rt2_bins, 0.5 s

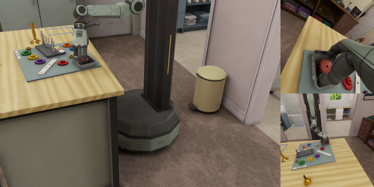R 452 130 776, 0 0 -100, 42 91 0, 52, tips 20 20 149, 30 90 150, 8 92 150, -14 52 68. Base. Camera 823 1520 1418, -40 -75 -52, -89 45 2

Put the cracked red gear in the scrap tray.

0 128 128 128 128 128 128 136 127 116 130 129 134 129 128 134 129 128 128 128 128 128 128
